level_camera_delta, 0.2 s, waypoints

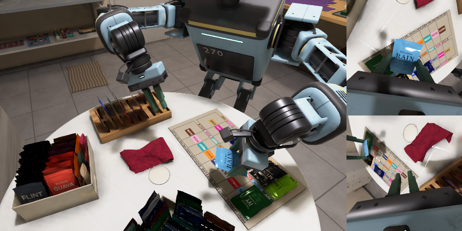R -43 404 502, 37 90 -23, -90 41 14, 19. L 164 471 349, -23 94 25, 22 -20 96, 63. Base. Camera 570, 0 66 75, 100 0 0

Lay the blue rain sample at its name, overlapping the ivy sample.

R402529552511444518500 L520535477479446469497 B500500500
